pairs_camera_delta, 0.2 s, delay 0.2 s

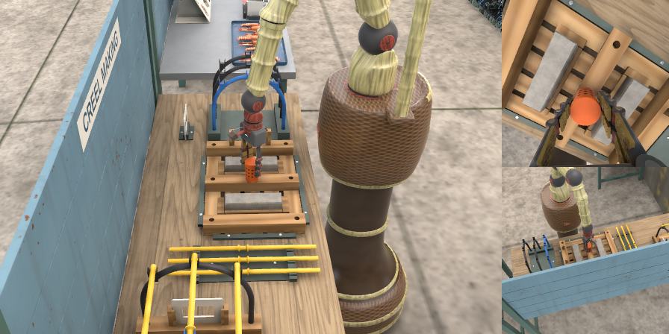R 5 1 1991, -1 79 62, -57 -51 65, 53. Base. Camera 1324, 1 -79 -61

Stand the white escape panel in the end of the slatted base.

position x=-1 y=+0 z=+0 rotation rx=+0.1 ry=+0.0 rz=+0.2 grip=+13 | base forward=+0 left=+0 turn_left=+0.0
